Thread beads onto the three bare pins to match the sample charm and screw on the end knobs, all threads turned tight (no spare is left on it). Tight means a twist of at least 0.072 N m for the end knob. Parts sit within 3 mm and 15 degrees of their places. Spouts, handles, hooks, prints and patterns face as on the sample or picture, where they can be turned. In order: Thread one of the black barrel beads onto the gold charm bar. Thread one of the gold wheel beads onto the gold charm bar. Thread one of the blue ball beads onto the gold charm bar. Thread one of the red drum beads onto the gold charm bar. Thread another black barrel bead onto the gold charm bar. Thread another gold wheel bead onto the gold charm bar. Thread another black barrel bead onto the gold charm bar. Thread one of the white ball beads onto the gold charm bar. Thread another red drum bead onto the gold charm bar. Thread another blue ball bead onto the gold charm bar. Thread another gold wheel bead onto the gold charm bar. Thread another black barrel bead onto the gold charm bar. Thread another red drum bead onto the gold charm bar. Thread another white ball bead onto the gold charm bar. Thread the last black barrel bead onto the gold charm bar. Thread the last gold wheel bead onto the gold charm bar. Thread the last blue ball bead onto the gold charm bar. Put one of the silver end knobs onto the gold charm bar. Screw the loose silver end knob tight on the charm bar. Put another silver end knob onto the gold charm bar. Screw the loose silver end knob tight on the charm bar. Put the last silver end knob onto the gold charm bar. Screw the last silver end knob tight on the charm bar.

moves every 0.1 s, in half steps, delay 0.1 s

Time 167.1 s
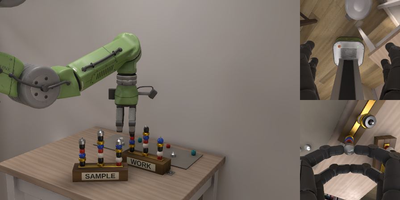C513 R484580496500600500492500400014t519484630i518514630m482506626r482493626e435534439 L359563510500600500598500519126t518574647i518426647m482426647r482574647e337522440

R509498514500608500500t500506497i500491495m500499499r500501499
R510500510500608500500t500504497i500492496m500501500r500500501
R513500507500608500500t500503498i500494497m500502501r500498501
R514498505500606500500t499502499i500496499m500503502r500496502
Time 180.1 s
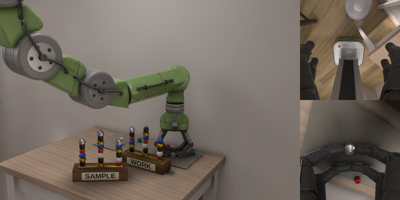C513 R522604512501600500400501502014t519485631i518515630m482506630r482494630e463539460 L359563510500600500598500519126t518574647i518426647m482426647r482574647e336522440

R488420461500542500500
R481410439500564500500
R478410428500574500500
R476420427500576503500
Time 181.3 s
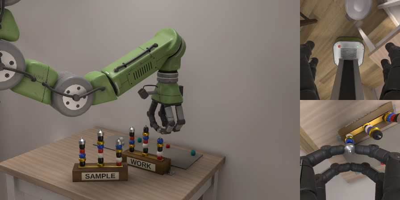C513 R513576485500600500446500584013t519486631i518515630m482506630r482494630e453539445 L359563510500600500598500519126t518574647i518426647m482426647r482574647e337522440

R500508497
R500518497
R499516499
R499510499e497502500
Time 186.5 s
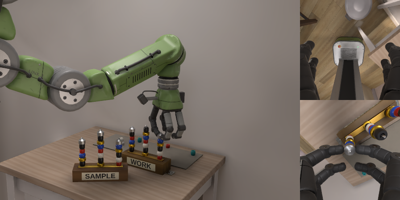C513 R514580485500600499453500588017t519484631i518516631m482515631r482485631e451536444 L359563510500600500598500519126t518574647i518426647m482426647r482574647e336522440

R500498494500520500500t500508494i500486491m500486491r500514491
R503498489500558500500t500511493i500484489m500485489r500515489
R504496484500590500500t500508495i500487493m500492495r500508495
R501496482500604500500t500508497i500487495m500493498r500507498
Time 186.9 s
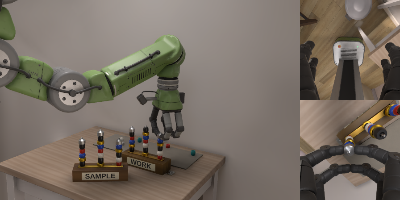C513 R514580484500600500467500594012t519485629i518513629m482506626r482494626e451537444 L359563510500600500598500519126t518574647i518426647m482426647r482574647e336522439

R497496480501606499500t500507498i500489496m500495499r500505499
R493496482501606499500t500506498i500491496m500497499r500503499
R490496485500606500500t500504498i500493497m500499500r500501500
R488498486500606500500t500503499i500495498m500501501r500499501
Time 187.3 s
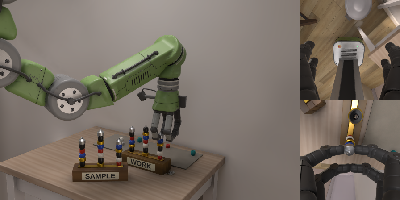C513 R514580481501600500545500589013t519485630i518514630m482506627r482494628e451541442 L359563510500600500598500519126t518574647i518426647m482426647r482574647e336522439

R486498486500604500500i500496498m500502501r500498501
R484498490501604501500t500502499i500497499m500503501r500497501
R483498495501600501500t500502499i500498499m500503501
R487498496500570500500t500501499r500498501
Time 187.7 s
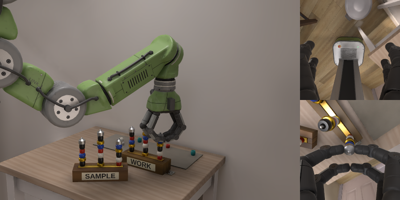C513 R511580478500600500596500529014t519484631i518514631m482508629r482492629e449545441 L359563510500600500598500519126t518574647i518426647m482426647r482574647e336522440

R491498497500538500500i500498499
R496498499500518500500t500501500i500499500m500499500r500501500
R497498497t500499500i500500499r500500499
Ri500501500m500501500
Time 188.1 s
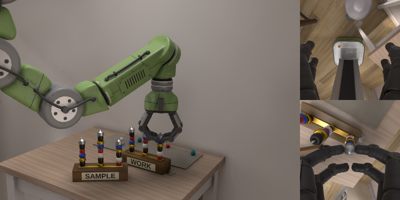C513 R509580478500600500600500493015t519484631i518515631m482510629r482490629e448545441 L359563510500600500598500519126t518574647i518426647m482426647r482574647e336522440

Rt500498500i500502500m500502500r500498500
Rt500497500i500503500m500503500r500497500
Rt500495500i500506500m500508500r500492501
Rt500497500m500508501r500491501
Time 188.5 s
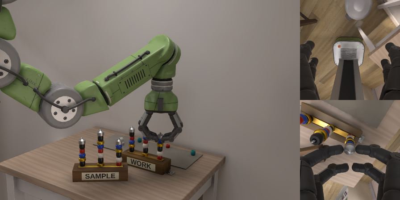C513 R509580478500600500600500492019t519482631i518517631m482511629r482489629e448545441 L359563510500600500598500519126t518574647i518426647m482426647r482574647e336522440

Ri500502499m500507501
R500498497500490500500m500504501r500496501
R503498497500476500500r500498501
R507498498500442500500t500501499
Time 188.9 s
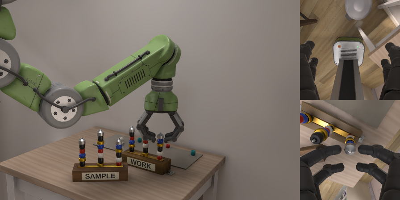C513 R509580478500600500600500496026t519479631i518521631m482519630r482481630e448545441 L359563510500600500598500519126t518574647i518426647m482426647r482574647e336522440

R513498501500410500500
R513498504500398500500
R513498507500396500500
R510498510500394500500
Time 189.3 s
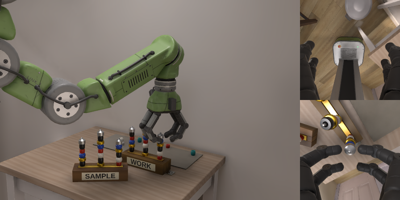C513 R512580479500600499585500552025t519480630i518521630m482520630r482480631e450542441 L359563510500600500598500519126t518574647i518426647m482426647r482574647e336522440

R507498513500394500500
R504498513500394500500
R503496514501396501500t500503500i500498500m500498500r500503500
R497498514501396501500t500505500i500495500m500495500r500505500
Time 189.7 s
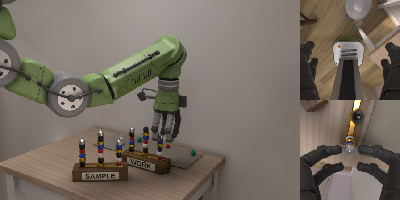C513 R514580482500600499521501598025t519480630i518521630m482520630r482480631e451539443 L359563510500600500598500519126t518574647i518426647m482426647r482574647e336522440

R496498513501400499500r500505500
R494498509501430499500t500503500i500495500m500495500r500505500
R494498503500464500500t500498500i500499500m500500501r500501500
R499498499500494500500t500503497i500492496m500493496r500508496
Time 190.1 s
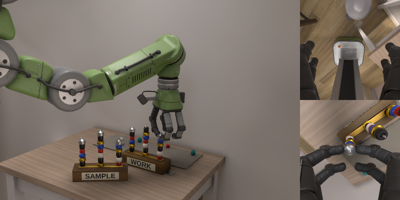C513 R514580485500600500454500589017t519484630i518517631m482515630r482485631e451536444 L359563510500600500598500519126t518574647i518426647m482426647r482574647e336522440

R500498494500520500500t500508495i500487492m500487492r500513492
R503498489501558499500t500505498i500492496m500493496r500507496
R504496484501590499500t500506498i500492497m500496499r500503499
R500496480500602500500m500499501
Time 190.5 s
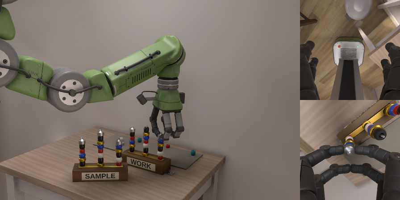C513 R514580484500600500469500595014t519485629i518514629m482507626r482494626e451537444 L359563510500600500598500519126t518574647i518426647m482426647r482574647e336522440

R497498480500604500500
R494498483500604500500t499504498
R491498483500604500500i500493496m500500501
R488498483500602500500t500503499i500494497m500501501r500499501
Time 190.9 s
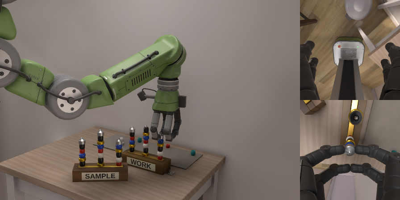C513 R514580481500600500545500589014t519485630i518515630m482507627r482493627e451541442 L359563510500600500598500519126t518574647i518426647m482426647r482574647e336522439

R486498486500602500500t500502499i500495498m500502501r500498501
R486498489500604500500i500496498m500503501r500497501
R486498492500598500500t500501499i500497499m500503501r500497502
R489498494500570500500i500498499m500503501
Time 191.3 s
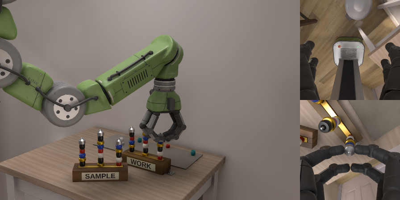C513 R511580478500600500595500530014t518484630i518515630m482509628r482492628e449545441 L359563510500600500598500519126t518574647i518426647m482426647r482574647e336522440

R491500497500538500500m500501501r500499501
R496500499501516501500t500501500i500499500m500499500r500501499
R499498499501506501500t500499500i500501500r500501499
Rm500500499r500499499
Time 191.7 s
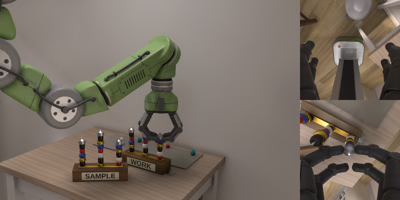C513 R509580478500600500600500495015t518484630i518515630m482511629r482490629e448545441 L359563510500600500598500519126t518574647i518426647m482426647r482574647e336522440

Rt500498500i500502500m500502500r500498500e489474494
Rt500498500i500503500m500503500r500497500e489474494
Rt500495500i500506500m500508501r500493501e489474494
Rt500497500m500508501r500492501
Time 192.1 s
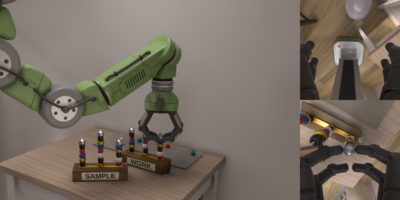C513 R510580478500600500600500494019t518482631i518517631m482512629r482489628e448545441 L359563510500600500598500519126t518574647i518426647m482426647r482574647e337522440

Rt500499500i500503500r500493501
R497498497500498500500i500501500m500504501r500496501
R500498497500490500500i500499500r500498501
R503498497500476500500
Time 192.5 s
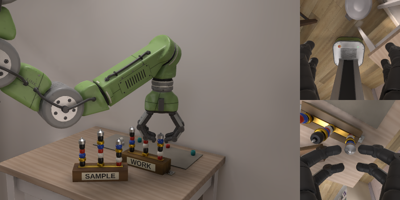C513 R509580478500600500600500494026t518479631i518521631m482519630r482481630e448545441 L359563510500600500598500519126t518574647i518426647m482426647r482574647e336522440

R508498500500442500500
R511498503501410499500
R514496505501398499500
R513498507500396500500
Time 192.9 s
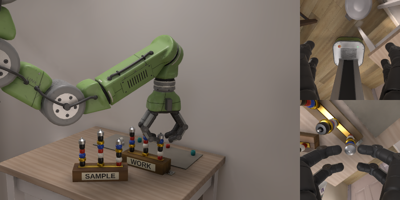C513 R511580478500600500593500536025t518479631i518520630m482520630r482480630e449543441 L359563510500600500598500519126t518574647i518426647m482426647r482574647e336522440

R509498511500394500500
R507498513500394500500
R504498513500394500500r500499500
R500496514501394499500t500503500i500497500m500498500r500502500
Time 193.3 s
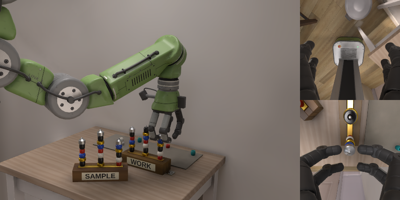C513 R514580481500600499539501592025t518479631i518520630m482520630r482480630e451540443 L359563510500600500598500519126t518574647i518426647m482426647r482574647e336522440

R497498514501396499500t500506500i500495500m500495500r500505500
R494498511500402500500t500505500i500495500
R494498509500430500500t500504500i500495500m500495500r500505500
R496498504500464500500t500498500i500499500m500500501r500501500
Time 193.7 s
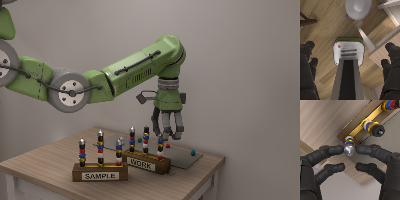C513 R514580484500600500462500592017t518484631i518517631m482517630r482484630e451536444 L359563510500600500598500519126t518574647i518426647m482426647r482574647e336522440

R499498499500494500500t500503497i500492496m500493496r500507496
R500498494500520500500t500509493i500484490m500486491r500514491
R503498489501558499500t500512492i500482488m500483488r500517489
R503496483501590499500t500510494i500485490m500490494r500510494
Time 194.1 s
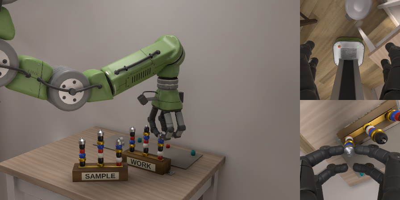C513 R514580485500600499454500589013t518485629i518514630m482510627r482491627e451536444 L359563510500600500598500519126t518574647i518426647m482426647r482574647e336522440

R501496479500604500500t500510496i500484492m500492498r500507498
R498496479500606500500t500509497i500486494m500495500r500505500
R496496482500606500500t500507497i500488495m500497500r500503500
R491498483500606500500t500505497i500491496m500499500r500500501
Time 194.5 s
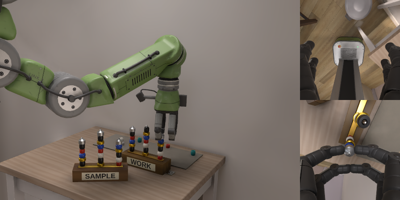C513 R514580482500600500526500597013t518485630i518514630m482506626r482494626e451540443 L359563510500600500598500519126t518574647i518426647m482426647r482574647e336522439

R488498483500606500500t500504498i500493497m500501501r500498501
R486498486500606500500t500503499i500495498m500503502r500497502
R484498490500606500500t500502499i500496499m500504502r500497502
R486498492500600500500i500497499r500497502
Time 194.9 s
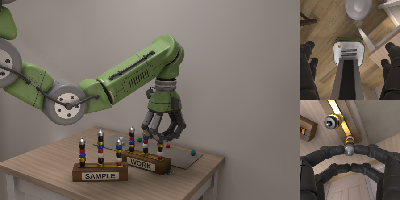C513 R512580479501600500588500547013t518485631i518514631m482508628r482492628e450544441 L359563510500600500598500519126t518574647i518426647m482426647r482574647e336522439

R489498494500570500500t500502499i500498499m500503501r500497501
R491500497500538500500t500501499
R496500499501518501500t500501500i500499500m500499500r500501500
Rt500499500i500500501r500501499
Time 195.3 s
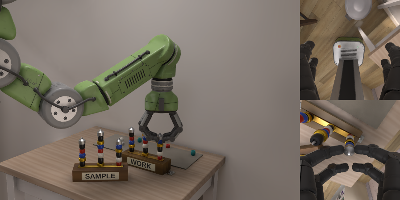C513 R510580478501600499600499495014t518484631i518514631m482511629r482489629e448545441 L359563510500600500598500519126t518574647i518426647m482426647r482574647e336522440

Rt500499500i500501500m500500499r500500499
Rt500498500i500502500m500502500r500498500
Rt500497500i500503499m500503500r500497500
Rt500495500i500506500m500507501r500493501
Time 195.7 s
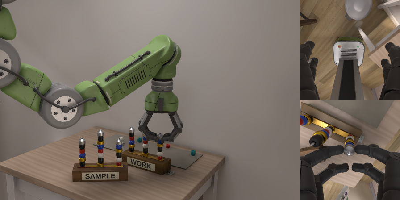C513 R510580478500600500600500492017t518483631i518516631m482511629r482489629e448545441 L359563510500600500598500519126t518574647i518426647m482426647r482574647e337522440

Rt500497499i500505499m500508501r500492501
Ri500503500r500493501
R500498497500492500500r500496501
R503498497500478500500t500501500
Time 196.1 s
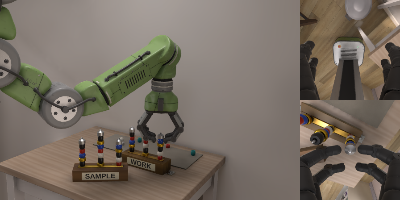C513 R509580478500600500600500492026t518479631i518521631m482518630r482482630e448545441 L359563510500600500598500519126t518574647i518426647m482426647r482574647e336522440

R507498498500444500500m500501500
R513496501501412499500r500499500
R513496504501396499500
R513498507500392500500
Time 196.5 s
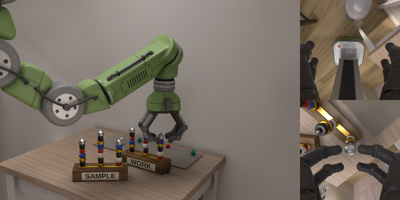C513 R511580478500600500595500532026t518480631i518521631m482520630r482480630e449543441 L359563510500600500598500519126t518574647i518426647m482426647r482574647e336522440

R510498510500392500500
R507498513500394500500
R503498514500394500500
R502498516501392499500t500502500i500497499m500498500r500502500
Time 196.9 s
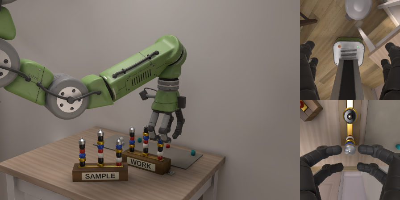C513 R514580481500600500541501591026t518480631i518521631m482520630r482480630e451540442 L359563510500600500598500519126t518574647i518426647m482426647r482574647e336522440

R497498514501392499500t500505500i500494499m500495500r500505500
R495498514500396500500i500495500
R494498509500426500500t500504500i500495500m500495500r500505500
R496498501500460500500t500499500i500496500r500504500
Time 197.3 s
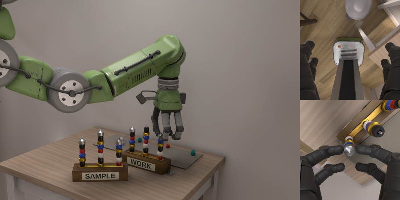C513 R514580485500600500461500592017t518483631i518517630m482517630r482483630e451536444 L359563510500600500598500519126t518574647i518426647m482426647r482574647e336522440

R499498499500492500500t500502498i500493497m500494497r500506497
R501498496500518500500t500507495i500487492m500488493r500512493
R503498489501554499500t500510493i500485490m500486491r500513491
R503496483501590499500t500508495i500487492m500491495r500509495
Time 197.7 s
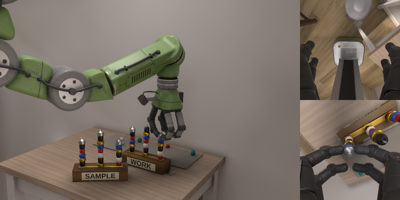C513 R514580485500600500452500588014t518484630i518514630m482510628r482490628e451536444 L359563510500600500598500519126t518574647i518426647m482426647r482574647e336522440

R500496480500606500500t500510496i500485492m500493497r500507497
R500496480500608500500t500508497i500487494m500495499r500505499
R497496480500606500500t500507498i500489495m500497500r500503500
R493498482500606500500t500504498i500491496m500499501r500501501
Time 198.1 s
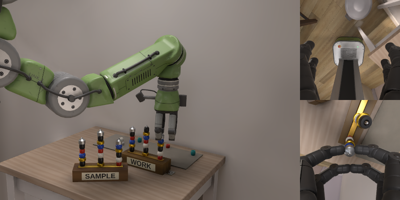C513 R514580482500600500524500597013t518486630i518514630m482506626r482493626e451540443 L359563510500600500598500519126t518574647i518426647m482426647r482574647e336522439

R488498483500608500500t500503499i500493497m500501501r500499501
R486498486500608500500t500502498i500494497m500503501r500497501
R486498489500608500500t500502499i500496498m500503501r500497501
R484498493500604500500t500502499m500503501r500497501
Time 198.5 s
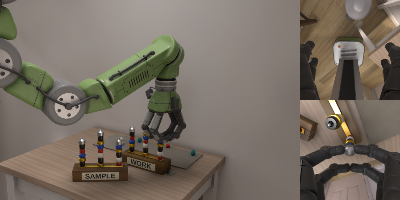C513 R512580479501600500587500549013t518485631i518514631m482507628r482492628e450544441 L359563510500600500598500519126t518574647i518426647m482426647r482574647e336522439

R489498494500574500500t500502499i500498499m500503501r500497501
R493500496500540500500t500501499m500502501r500498501
R496500496501518501500t500501500i500499500m500499500r500501500
R497498497501508501500t500499500i500501500
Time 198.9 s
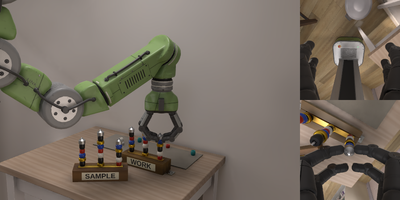C513 R510580478501600499600499494014t518484631i518514631m482511629r482489629e448545441 L359563510500600500598500519126t518574647i518426647m482426647r482574647e336522440

Rm500500499r500500499
Rt500498500i500502500m500502500r500498500
Rt500498500i500503500m500503500r500497500
Rt500495500i500505500m500507501r500493501
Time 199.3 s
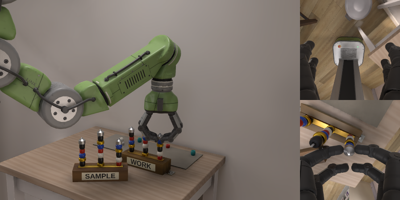C513 R509580478500600500600500490017t518482631i518515631m482510629r482489629e448545440 L359563510500600500598500519126t518574647i518426647m482426647r482574647e337522440

Rt500497500i500505500m500508501r500492501
Rm500507501
R500498497500492500500t500501500i500501500r500496501
R501498499500480500500
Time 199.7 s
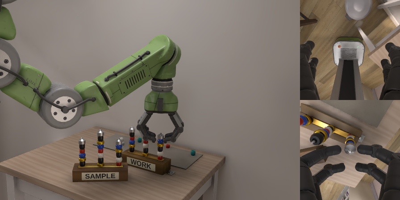C513 R509580478500600500600500490026t518478631i518520631m482518630r482482630e448545441 L359563510500600500598500519126t518574647i518426647m482426647r482574647e337522440

R507498498500448500500m500501501
R511498500500412500500
R513498504500396500500r500499500
R513498507501392499500
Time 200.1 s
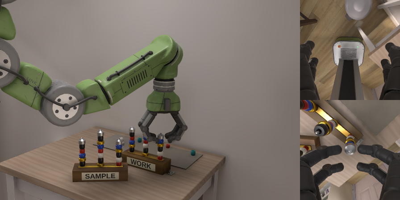C513 R511580478500600500596500529025t518479631i518521631m482520631r482480630e449543441 L359563510500600500598500519126t518574647i518426647m482426647r482574647e336522440

R510498510501392499500
R509498511500392500500
R506498514500392500500
R502498516500392500500t500502499i500498499m500498499r500501500
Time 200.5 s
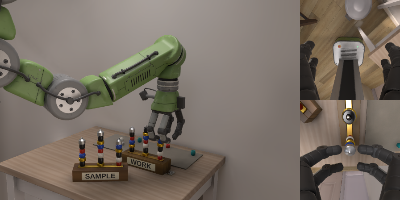C513 R514580481500600500543500590025t518479631i518521631m482520631r482479630e451540442 L359563510500600500598500519126t518574647i518426647m482426647r482574647e336522440

R497498514500392500500t500506499i500494499m500495499r500505500
R495498514500394500500m500495500
R494498509500422500500t500504500i500495500m500495500r500505500
R496498504500458500500t500499499i500499499m500499499r500502499
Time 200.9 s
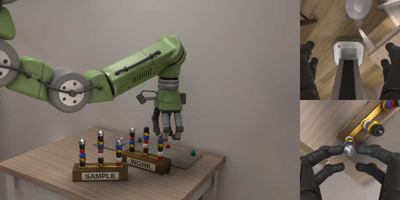C513 R514580485500600499463501593017t518484630i518516630m482517630r482483630e451536444 L359563510500600500598500519126t518574647i518426647m482426647r482574647e336522440

R497496500501488499500t500504497i500490495m500491495r500509495
R500498494501514499500t500509494i500484490m500485491r500515491
R503498489500552500500
R504498484500588500500t500511495i500483491m500490496r500510496
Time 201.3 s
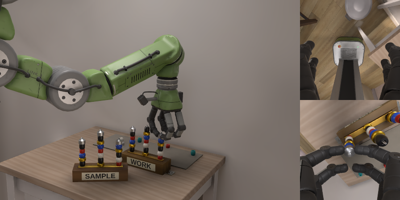C513 R514580485501600500451500587014t518485629i518514630m482508626r482491626e451536444 L359563510500600500598500519126t518574647i518426647m482426647r482574647e336522439

R503498480501604499500
R498498479500608500500t500509496i500485493m500495498r500506498
R495498479500608500500t500507497i500487494m500497499r500503499
R493500482500608500500t500505498i500491496m500500501r500500501
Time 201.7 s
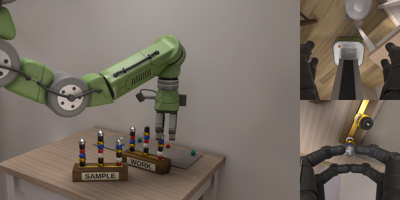C513 R514580482500600500521500598013t518486630i518515630m482506627r482493627e451540443 L359563510500600500598500519126t518574647i518426647m482426647r482574647e336522439

R490500485500608500500t500503498i500493497m500502501r500498501
R487500485500608500500t500502499i500494498m500503502r500497502
R486500486500608500500i500496498m500504501r500496501
R484500490500606500500t500502499i500497499m500504501r500496501
